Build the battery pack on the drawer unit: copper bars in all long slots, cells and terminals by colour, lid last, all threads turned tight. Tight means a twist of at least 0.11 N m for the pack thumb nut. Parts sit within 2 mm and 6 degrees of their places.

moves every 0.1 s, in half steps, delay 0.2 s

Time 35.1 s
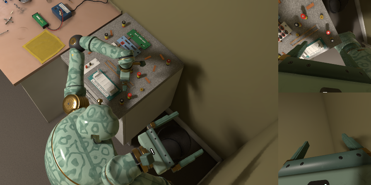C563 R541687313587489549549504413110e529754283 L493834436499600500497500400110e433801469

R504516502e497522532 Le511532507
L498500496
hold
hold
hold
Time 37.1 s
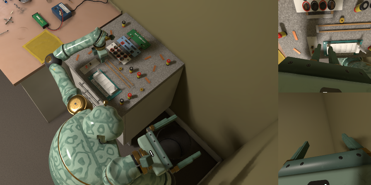C563 R541693314587490549549504413110e529760293 L455856484500600499548499413025e394831460

L435538586502474500500e489494491
L449544565502480502500e494504495
L471542539502488502500e498510498
L488534519502494500500
L497518506
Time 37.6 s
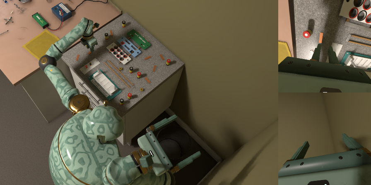C563 R541693314587490549549504413110e529761293 L437866507500600499569499428025e389829457

hold
hold
L500500500
hold
L502508502502498500497
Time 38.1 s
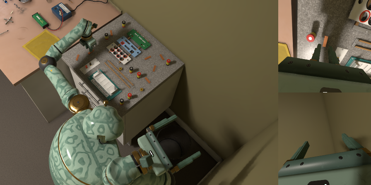C563 R541693314587490549549504413110e529760293 L435870510500600500571500430025e389830457

L506520505
L509530507
L506536505
L502532502
L500520500
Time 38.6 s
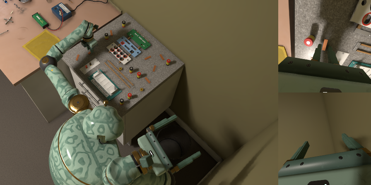C563 R541693314587490549549504413110e529761293 L437876511500600500572500431022e389831457

L500510500
hold
hold
hold
hold
L500500500
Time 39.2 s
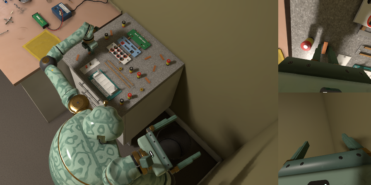C563 R541693314587490549549504413110e529761293 L437879511500600500572500431021e389831457

L500496500500498500495
hold
L498496500
hold
L500498500500500500492
hold
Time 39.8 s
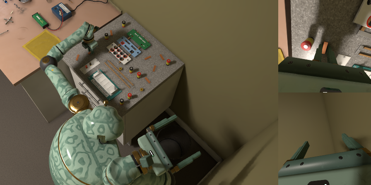C563 R541693314587490549549504413110e529761293 L437879512500600500573500431016e390831457

L502496498
L507482487
L516466475500500500497
L532456453500500500504
L548456432e500502500
